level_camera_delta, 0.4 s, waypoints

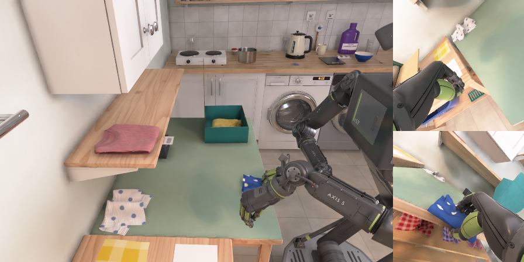R 294 793 842, -62 78 4, -77 -62 18, 49, tips 15 13 125, 21 77 125, 4 77 125, -12 79 122, -27 84 111. L 157 652 568, 0 100 -1, 99 0 -12, 0, tips 15 -42 124, 22 -51 126, 4 -50 125, -13 -51 121, -28 -53 109. Base. Camera 1625, -1 51 86, 100 3 0

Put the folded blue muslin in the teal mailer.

R503497499500500500486t500506500i500492500m499492500r500491500l499506498 L500500500t501497499i500503499m500500500r500500500l500499500 B500500500
